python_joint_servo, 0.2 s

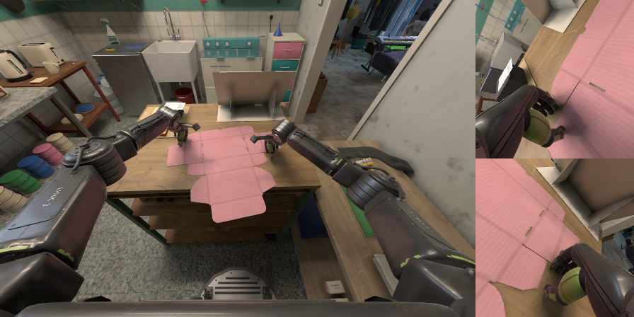R joints 60 25 -63 74 37 -70 35, 620 -152 17, -8 -11 -99, 99 12 -9, 30, tips 15 24 124, 21 68 125, 4 70 125, -12 71 122, -27 73 109. L joints 76 22 -87 39 62 -51 17, 702 282 19, -8 23 -97, -99 7 10, 31, tips 15 -24 124, 21 -70 126, 4 -70 125, -12 -71 122, -28 -72 109. Torso joints 446. Base. Head 0 48. Camera 102 0 564, 67 0 -75, 0 -100 0
right.servo_j([1.043, 0.437, -1.102, 1.286, 0.653, -1.227, 0.619])
right.gripper.move(0.030)
right.move_thumb(0.015, 0.024, 0.124)
right.move_index(0.021, 0.068, 0.125)
right.move_middle(0.004, 0.070, 0.125)
right.move_ring(-0.012, 0.071, 0.122)
right.move_little(-0.027, 0.073, 0.109)
left.servo_j([1.329, 0.393, -1.519, 0.678, 1.083, -0.894, 0.300])
left.gripper.move(0.031)
left.move_thumb(0.015, -0.024, 0.124)
left.move_index(0.021, -0.070, 0.126)
left.move_middle(0.004, -0.070, 0.125)
left.move_ring(-0.012, -0.071, 0.122)
left.move_little(-0.028, -0.072, 0.109)
torso.move(0.446)
base.move(0.000, 0.000, 0.000)
head.move(0.000, 0.838)

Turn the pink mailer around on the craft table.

right.servo_j([1.043, 0.428, -1.104, 1.271, 0.657, -1.228, 0.614])
right.gripper.move(0.032)
right.move_index(0.021, 0.071, 0.126)
right.move_ring(-0.012, 0.070, 0.122)
right.move_little(-0.027, 0.072, 0.109)
left.servo_j([1.329, 0.388, -1.522, 0.677, 1.079, -0.902, 0.308])
left.move_index(0.022, -0.070, 0.125)
